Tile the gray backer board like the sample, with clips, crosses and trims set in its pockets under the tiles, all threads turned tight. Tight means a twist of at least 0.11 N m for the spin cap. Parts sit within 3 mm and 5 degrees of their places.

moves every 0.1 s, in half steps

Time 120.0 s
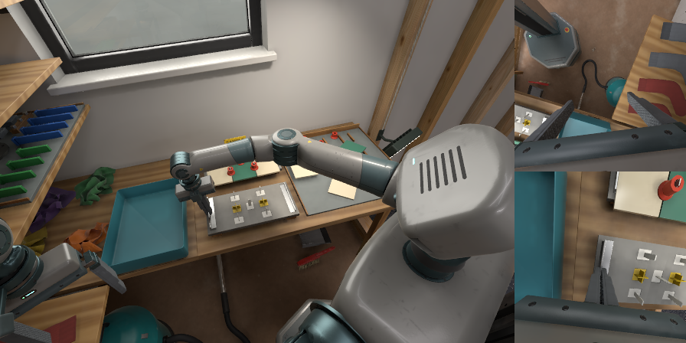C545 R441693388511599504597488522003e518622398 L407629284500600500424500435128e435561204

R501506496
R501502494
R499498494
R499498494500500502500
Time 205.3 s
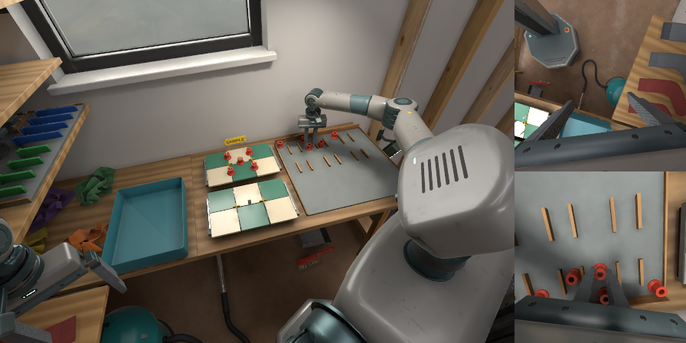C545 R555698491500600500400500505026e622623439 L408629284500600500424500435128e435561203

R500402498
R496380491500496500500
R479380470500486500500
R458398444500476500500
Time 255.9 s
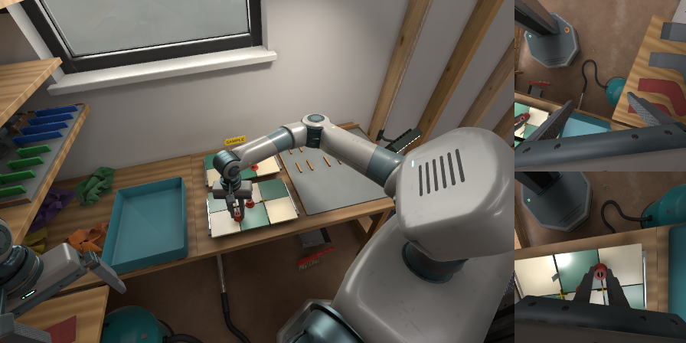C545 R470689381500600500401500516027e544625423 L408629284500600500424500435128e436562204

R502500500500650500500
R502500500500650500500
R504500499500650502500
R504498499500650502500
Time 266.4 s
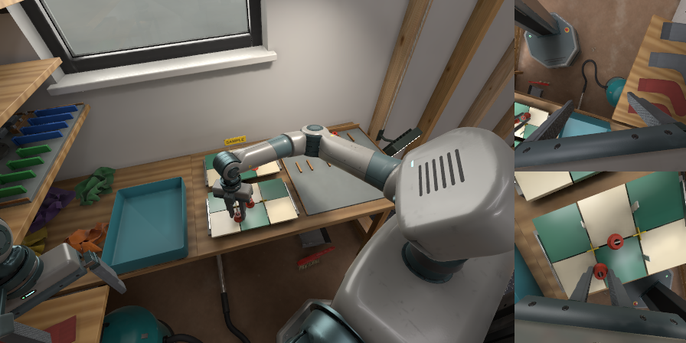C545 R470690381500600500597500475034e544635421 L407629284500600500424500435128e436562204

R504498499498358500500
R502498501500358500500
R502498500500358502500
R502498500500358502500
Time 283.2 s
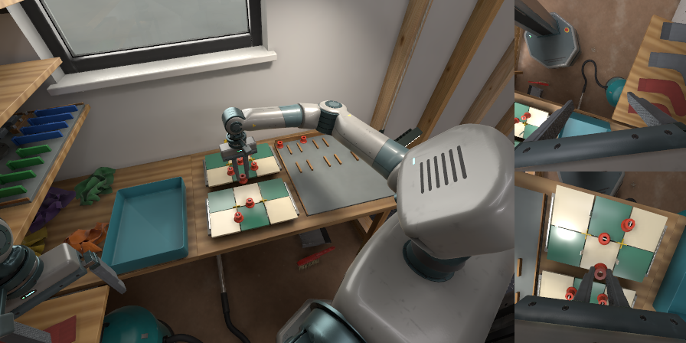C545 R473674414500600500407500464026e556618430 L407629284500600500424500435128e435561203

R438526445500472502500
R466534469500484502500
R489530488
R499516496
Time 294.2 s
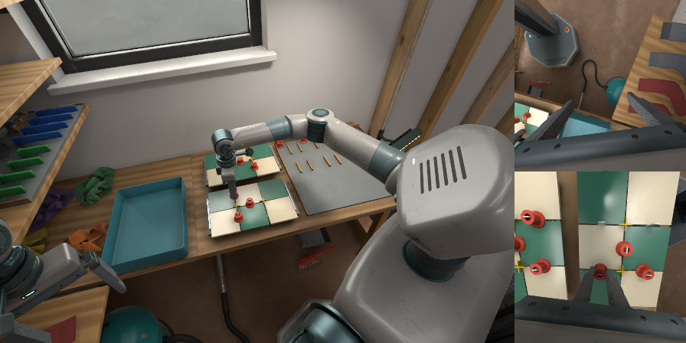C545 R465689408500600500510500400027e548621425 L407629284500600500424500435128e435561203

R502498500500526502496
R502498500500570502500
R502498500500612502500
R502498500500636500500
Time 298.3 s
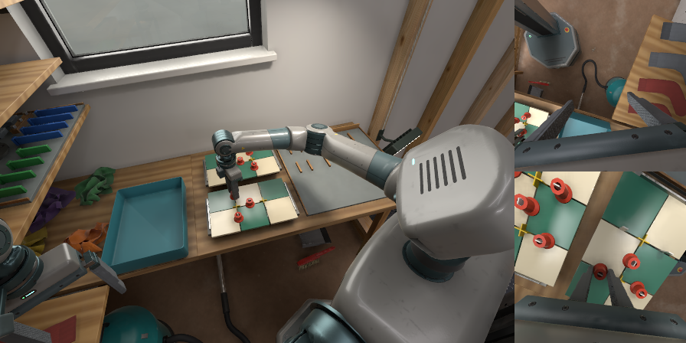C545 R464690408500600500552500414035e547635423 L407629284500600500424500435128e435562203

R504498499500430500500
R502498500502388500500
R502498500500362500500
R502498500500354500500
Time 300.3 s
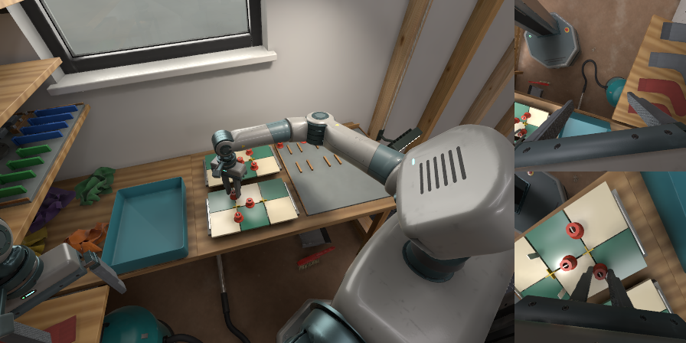C545 R464690408500600500406500535035e548624425 L407629284500600500424500435128e435561203

R504498499500350500500
R502498500500350500500
R502498501500350500500
R502498501500350500500
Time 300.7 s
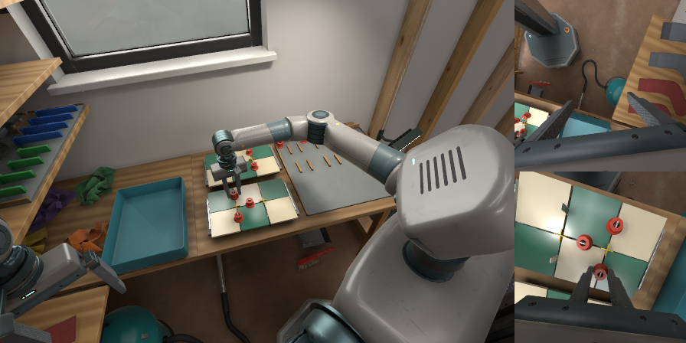C545 R465690408500600500411500454035e548623425 L407629284500600500424500435128e435562203

R502498501500350500500
R502498500502350500500
R502498500502350500500
R503498497500376500500
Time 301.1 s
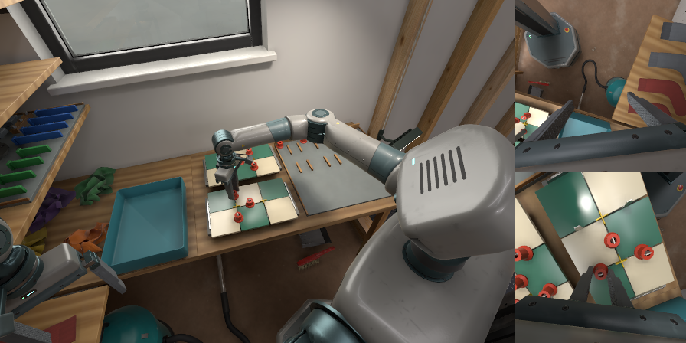C545 R465690408500600500474500403035e548622425 L407629284500600500424500435128e435562203

R504498499500420500500
R504498499500462500500
hold
R502498500500496500489
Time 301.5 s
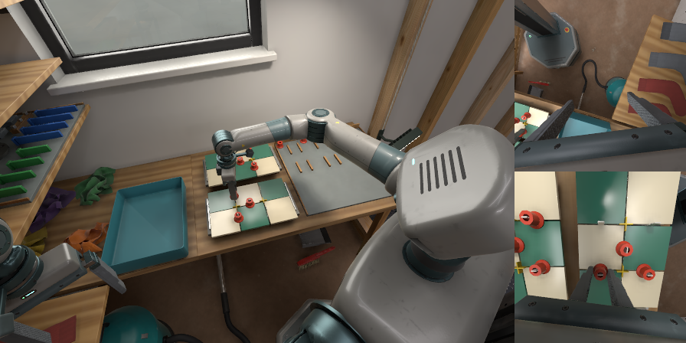C545 R465690408500600500509500400035e548622425 L407629284500600500424500435128e435562203

hold
hold
hold
R502498500500526500497
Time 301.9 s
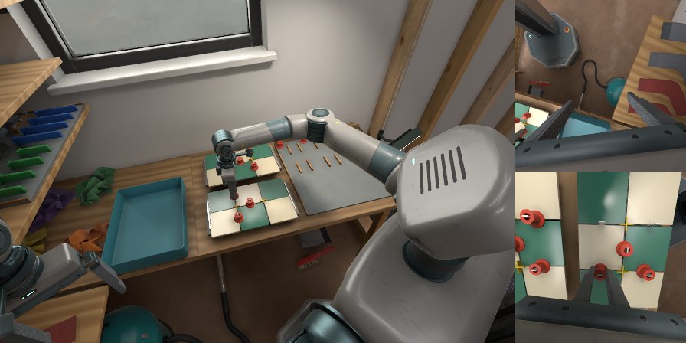C545 R465690408500600500509500400027e548622425 L407629284500600500424500435128e435562203

R502498500500570500500
R502498500500612502500
R502498500500638502500
R502498500500646502500
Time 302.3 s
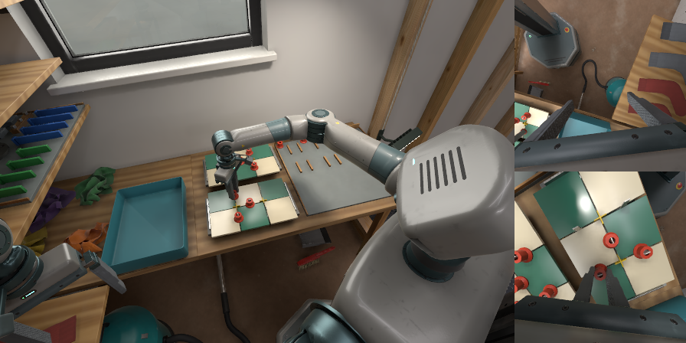C545 R465690408500600500453500412027e548622425 L407629284500600500424500435128e435562203

R502498501500648502500
R502498501500650500500
R502498501500650500500
R502498500500650502500
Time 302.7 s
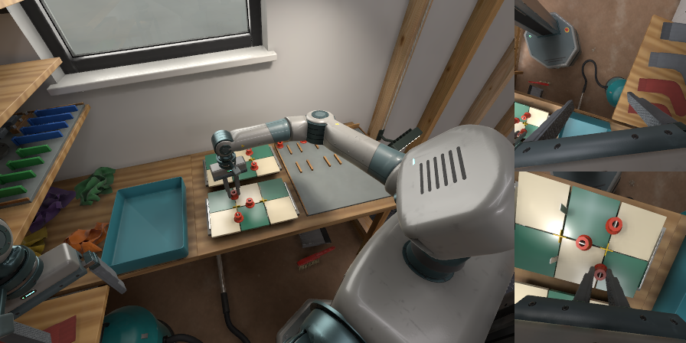C545 R465690408500600500403500475027e548623425 L407629284500600500424500435128e435561203

R502498501500650502500
R502498501500650502500
R504498501500650500500
R504498501500650500500
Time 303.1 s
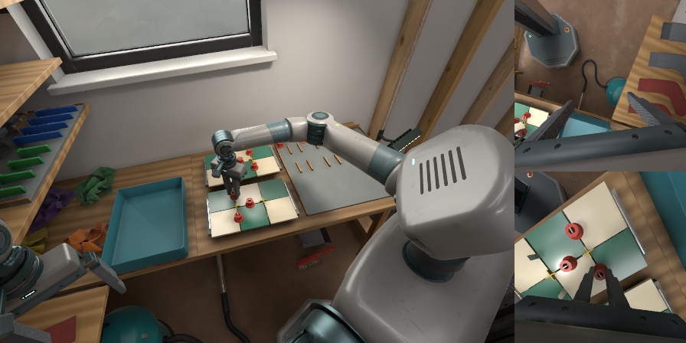C545 R465690408500600500416500555027e548625425 L407629284500600500424500435128e435561203

R504498499500650500500
R502498500500650502500
R504498499500650500500
R504498499500650500500
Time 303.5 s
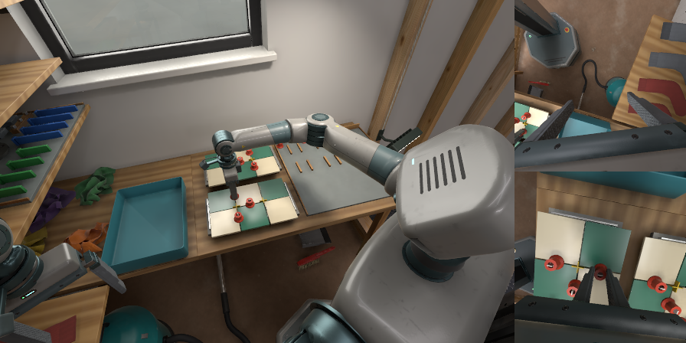C545 R464690408500600500484500599027e548626425 L407629284500600500424500435128e435561203

R504498499500650500500
R504498499500650500500
R504498499500650500500e492520494
R504498499500650500500
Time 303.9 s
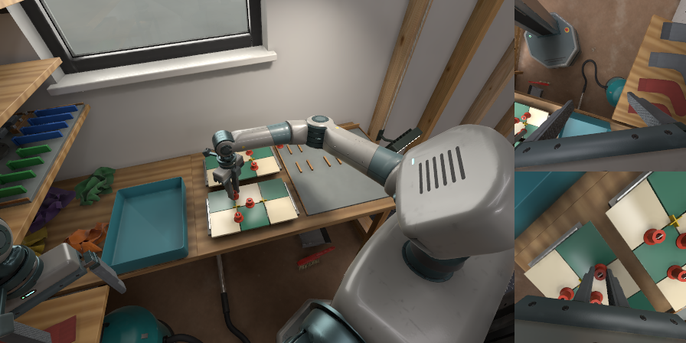C545 R464690408500600500562500578027e548628425 L407629284500600500424500435128e435562203

R504498499500650500500
R504498499500650500500
R502498500500650500500
R502498500500650500500
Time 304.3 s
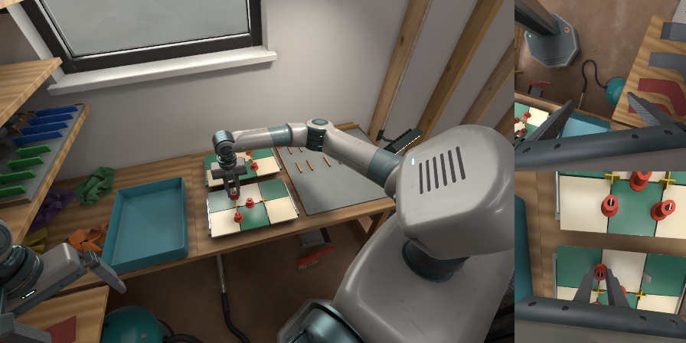C545 R465690408500600500600500506027e548631424 L408629284500600500424500435128e435562203

R502498500500650500500
R504498499500650500500
R502498500498650500500
R502498500498626500500
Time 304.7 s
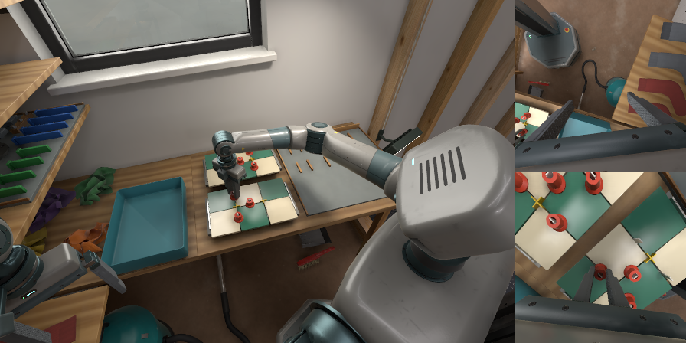C545 R465690408500600500572500431027e548634424 L407629284500600500424500435128e435562203

R502498500500582500500
hold
hold
hold
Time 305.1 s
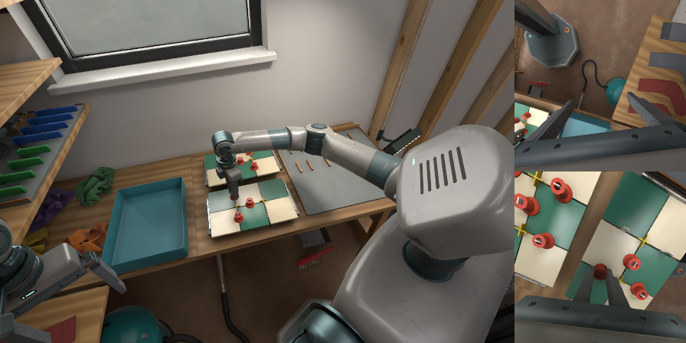C545 R465690408500600500552500415027e547635423 L407629284500600500424500435128e435562203

hold
R502498500500500502510
R502498500500500502508
hold
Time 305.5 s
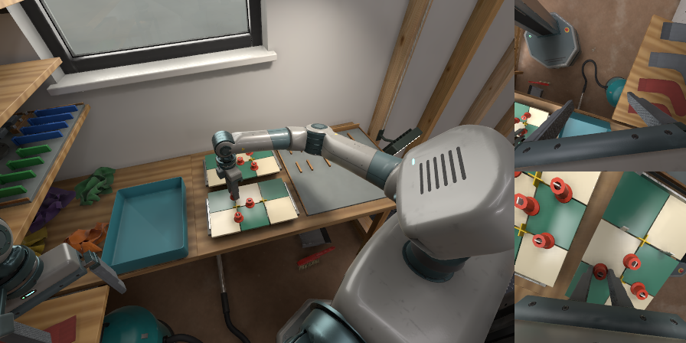C545 R464690408500600501552501415035e547635423 L407629284500600500424500435128e435562203

hold
R504498499498494500500
R504498499500458500500
R504498499500414500500
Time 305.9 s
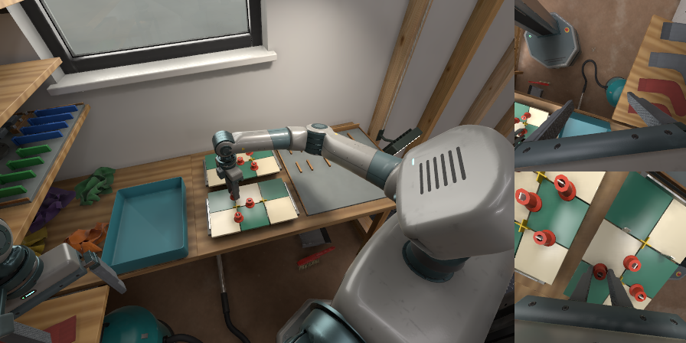C545 R465690408500600500561500421035e548635423 L407629284500600500424500435128e435562203

R502498500500380500500
R502498500500366500500
R502498501500360500500
R502498501500360500500
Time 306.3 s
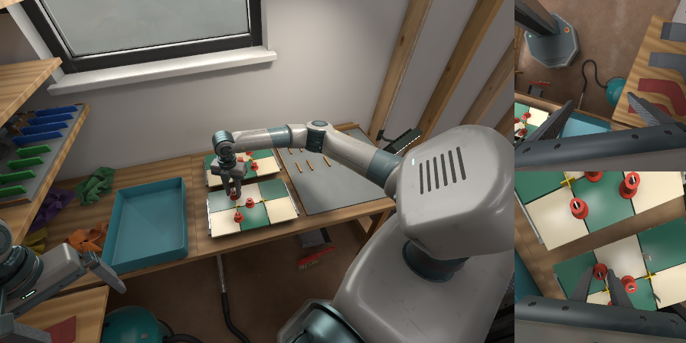C545 R465690408500600500598500482035e548632424 L407629284500600500424500435128e435562203

R502498500500358500500
R504498499500358500500
R504498499500358500500
R504498499500360500500
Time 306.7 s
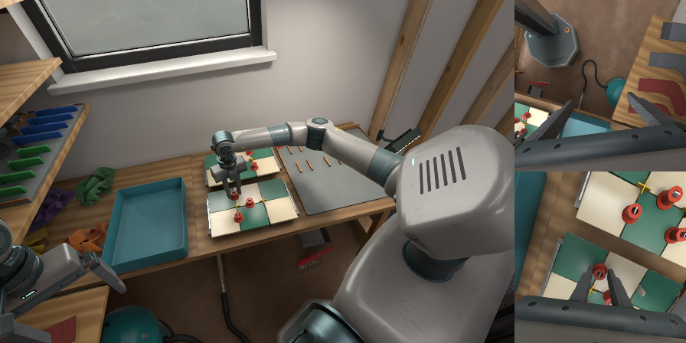C545 R465690408500600500582500557035e548630424 L407629284500600500424500435128e435562203

R502496500500360500500
R502498500500360500500
R502498500500358500500
R502498500500358500500
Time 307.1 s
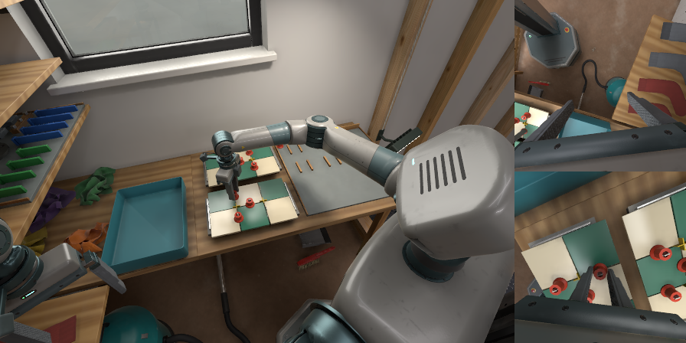C545 R465690408500600500519500598035e548628425 L407629284500600500424500435128e435562203

R502498500500358500500
R502498500500358500500
R502498500500360500500
R504498499500360500500
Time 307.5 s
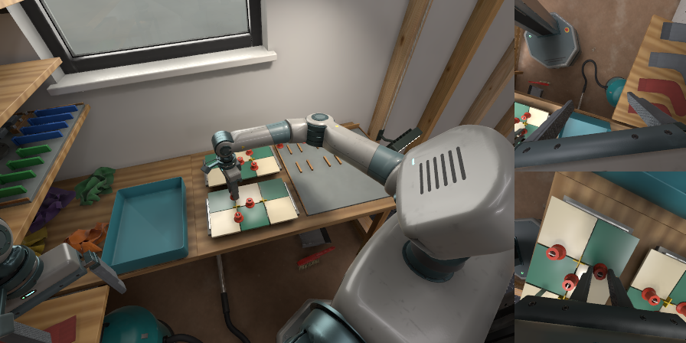C545 R464690408500600501444500583035e548626425 L407629284500600500424500435128e435562203

R504498499500360500500
R504498499500366500500
R502498500500402500500
R502498500500444500500
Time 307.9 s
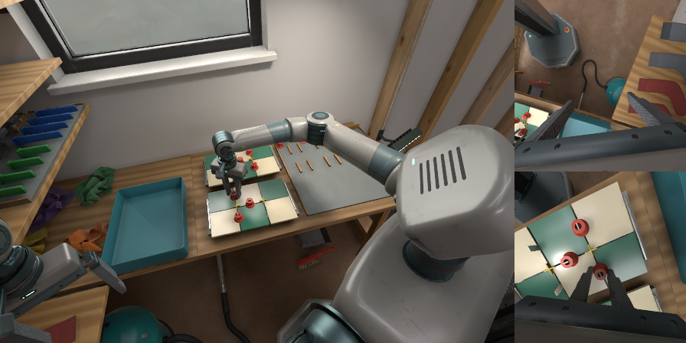C545 R465690408500600501404500529035e548624425 L407629284500600500424500435128e435562203

hold
R502498500500494500489
hold
R502498500500508500500
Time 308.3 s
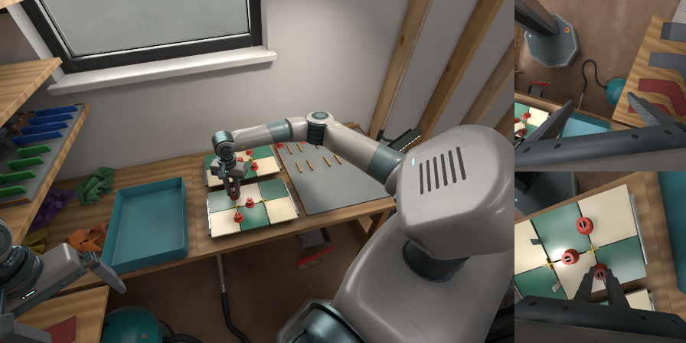C545 R465690408500600501403500524027e548624425 L407629284500600500424500435128e435562203

R502498500498544500500
R502498500498586500496
R504498499500620500500
R504498499500634500500
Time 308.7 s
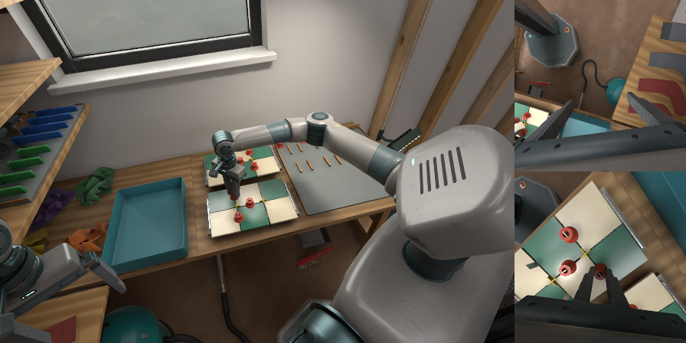C545 R465690408500600500418500557026e548625425 L407629284500600500424500435128e435562203

R504498499500638502500
R502498500500640502500
R502498500500642502500
R502498500500642500500
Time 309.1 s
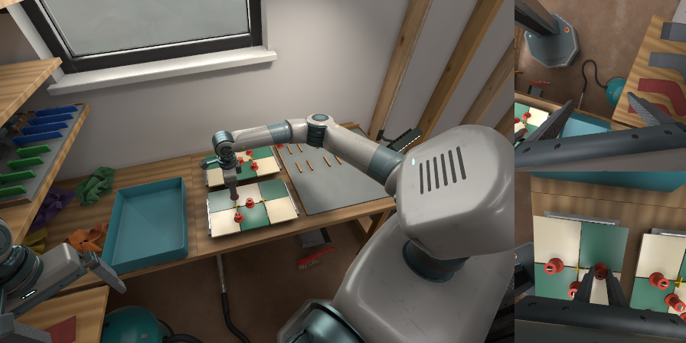C545 R465691408500600500491500600026e548626425 L408629284500600500424500435128e435562203

R502498500500642500500
R502498500500642500500
R502498500500642502500
R502498501500640502500
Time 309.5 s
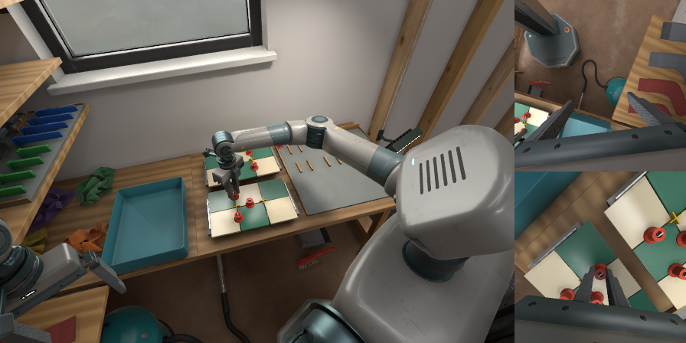C545 R465691408500600500564500577026e548628425 L407629284500600500424500435128e435562203

R502498501500640502500
R502498501500640500500
R502498501500642500500e499522494
R502498500500642500500
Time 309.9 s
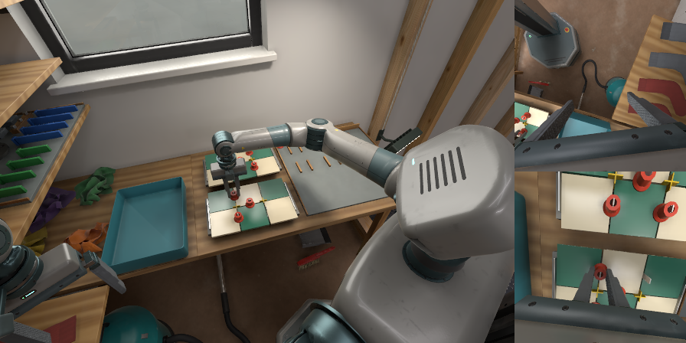C545 R464691408500600500600500510027e548630424 L407629284500600500424500435128e435562203

R504498499500642502500
R503498497500642500500
R504498499500644500500
R504498499500636500500
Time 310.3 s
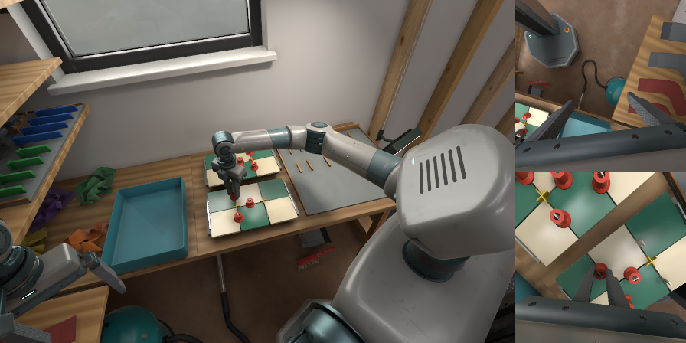C545 R464691408500600500577500437027e547634423 L407629284500600500424500435128e435561203

R504498501500598502500
R504498499500556500500
hold
R504498499500508500500
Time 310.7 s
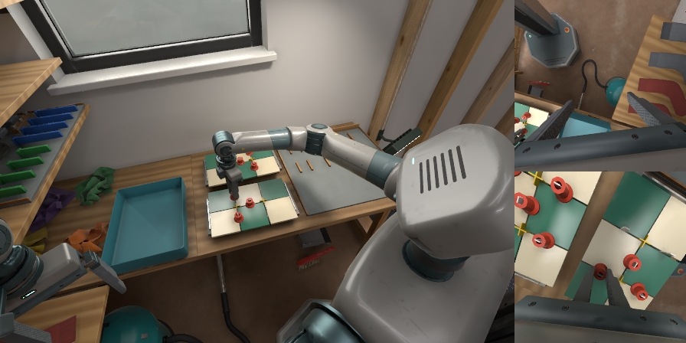C545 R465691408500600500553500415027e548635423 L407629284500600500424500435128e435561203

hold
hold
hold
R502498500500500500510
R502498500500500500509
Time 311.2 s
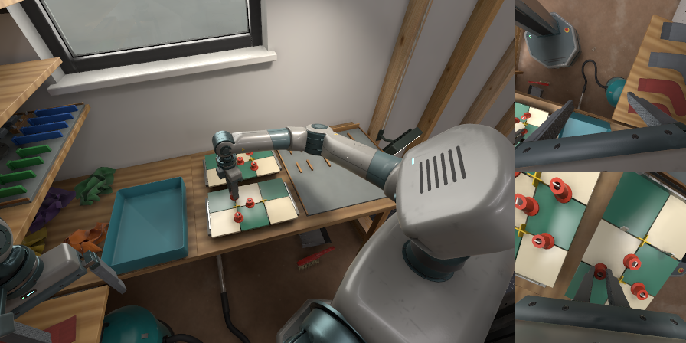C545 R465691408500600500552500415036e548635423 L407629284500600500424500435128e435561203

R502498500
hold
R502498500500476500500
R502498500500436500500
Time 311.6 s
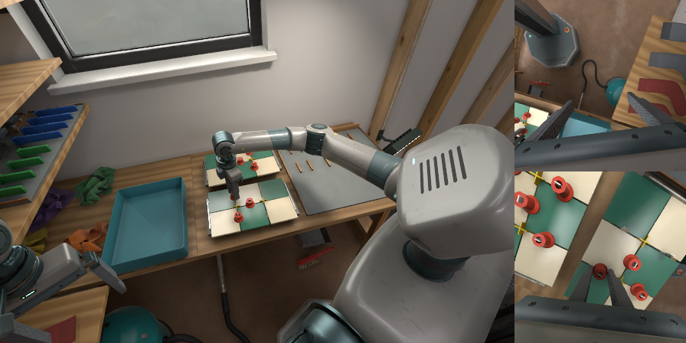C545 R465691408500600500557500418035e547635423 L407629284500600500424500435128e435561203

R502498500500396500500
R504498499500372500500
R504498499500364500500
R504498499500362500500
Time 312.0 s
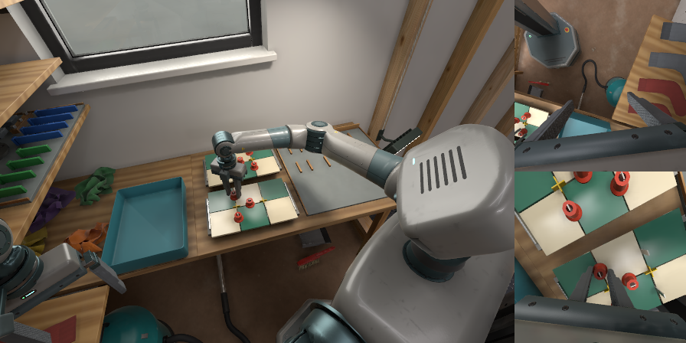C545 R465691408500600500596500472035e548633424 L407629284500600500424500435128e435561203

R502498501500362500500
R502498500500360500500
R502498500500360500500
R504498499500360500500
